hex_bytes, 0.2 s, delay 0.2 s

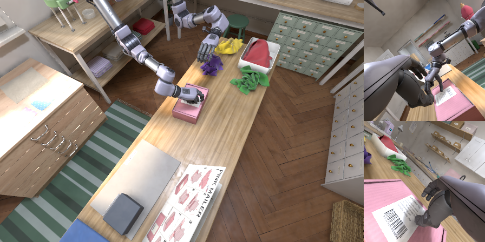R 62 768 577, 37 93 2, 93 -38 4, 50, tips 15 14 124, 23 80 125, 5 79 125, -11 40 66, -27 37 59. L 98 620 747, -26 82 -51, 38 57 73, 51, tips 15 -14 124, 23 -79 125, 5 -80 125, -14 -80 122, -35 -80 109. Base. Camera 1669, -2 87 50, 100 2 0

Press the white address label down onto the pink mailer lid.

7F184A7828008008007A880080080080080080080080080080080080080080080080080080080080080077D800800800800800800800800800800800800800800800800800800
